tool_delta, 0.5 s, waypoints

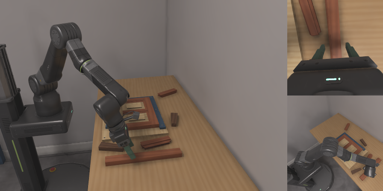R -69 605 763, 37 93 5, 14 -1 -99, 69. Base. Camera 655, -1 43 91, 100 3 0

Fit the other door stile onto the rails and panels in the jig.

R500499524501500500500 B500500500
